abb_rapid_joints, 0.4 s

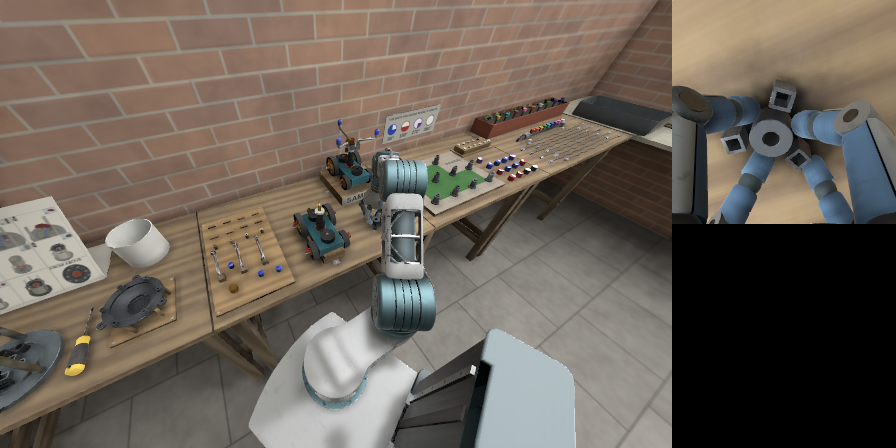R joints 112 -55 46 76 0 58 -52, 256 -553 873, 0 0 -100, 100 -9 0, 58, tips 0 -40 157, 22 0 158, 0 37 158, -26 0 158. Torso joints 585. Base. Head -54 46. Camera -13 98 1558, 40 -56 -72, -81 -59 0
MoveAbsJ [112.2,-55.2,45.8,75.9,0.0,58.3,-51.7], vmax, fine, tool0;
g_MoveTo 57.7;
Set_thumb [0.0,-39.9,157.0];
Set_index [22.0,0.0,157.5];
Set_middle [0.0,36.8,157.7];
Set_ring [-25.9,0.0,157.6];
Set_torso [585.1];
Set_base [0.0,0.0,0.0];
Set_head [-54.2,46.4];

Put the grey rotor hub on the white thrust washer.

g_MoveTo 54.1;
Set_thumb [0.0,-38.1,156.5];
Set_index [15.8,0.0,155.3];
Set_middle [0.0,31.3,155.7];
Set_ring [-18.5,0.0,155.4];
Set_base [0.1,0.0,0.0];
